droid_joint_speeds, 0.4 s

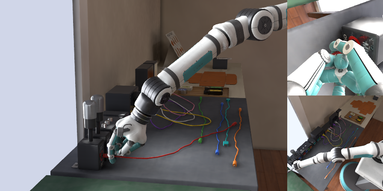R joints -39 91 31 149 -35 -52, 743 458 32, 51 3 -86, 34 -93 17, 12, tips 0 20 121, 4 -9 145, 0 1 142, 18 -11 100, 23 8 77. Torso joints 813. Base. Camera 408 1730 519, 18 -96 -21, -98 -19 0

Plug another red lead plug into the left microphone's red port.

[0.00, 0.01, -0.02, 0.01, -0.01, -0.01, 0.77, 0.000, 0.000, 0.000, 0.000, 0.000, 0.000, 0.019, 0.023, 0.014, 0.000, 0.000, 0.000, 0.000, 0.000, 0.000, 0.000, 0.000, 0.000, 0.000]
